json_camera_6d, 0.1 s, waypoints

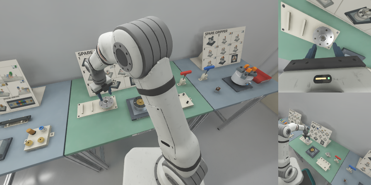R -205 19 703, 1 66 76, 69 -55 47, 56. Camera 1489, 0 -65 -76
{"arm": {"position": [-0.205, 0.019, 0.703], "rotation": [-0.728, -0.514, 0.452, 0.685, -0.553, 0.474], "gripper": 0.056}}

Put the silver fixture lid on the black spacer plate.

{"arm": {"position": [-0.215, 0.034, 0.723], "rotation": [-0.731, -0.516, 0.446, 0.683, -0.552, 0.479], "gripper": 0.056}}
